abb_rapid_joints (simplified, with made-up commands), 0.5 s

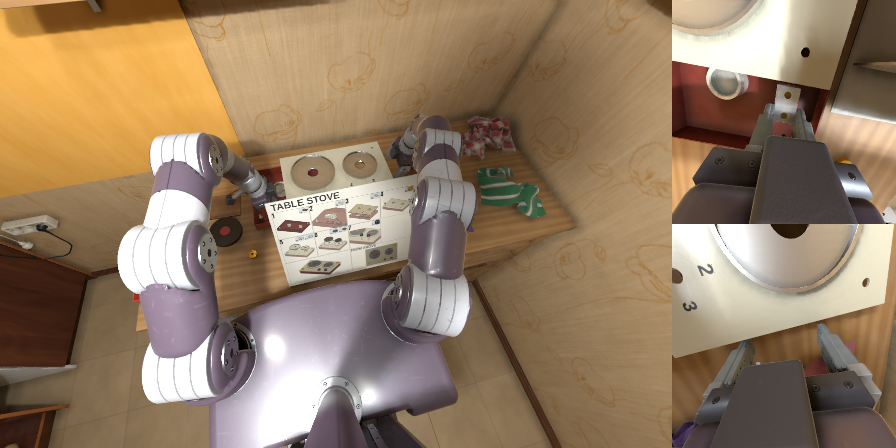R joints 25 71 18 38 17 49 -125, 599 -383 59, 18 16 -97, 98 -3 17, 90. L joints -7 50 25 75 27 26 -108, 526 83 65, 8 -21 -97, -100 1 -8, 29. Torso joints 770. Base. Camera 8 -16 827, 46 -11 -88, -23 -97 0
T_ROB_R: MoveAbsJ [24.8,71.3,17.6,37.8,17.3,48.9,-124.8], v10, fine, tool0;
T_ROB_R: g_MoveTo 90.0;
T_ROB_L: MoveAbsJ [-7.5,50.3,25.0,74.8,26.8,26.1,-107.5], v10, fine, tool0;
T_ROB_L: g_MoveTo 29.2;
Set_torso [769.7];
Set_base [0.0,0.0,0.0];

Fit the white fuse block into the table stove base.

T_ROB_L: MoveAbsJ [-11.3,51.8,24.4,73.6,26.6,24.9,-103.2], v80, fine, tool0;
T_ROB_L: g_MoveTo 19.0;
Set_base [0.1,0.1,0.0];
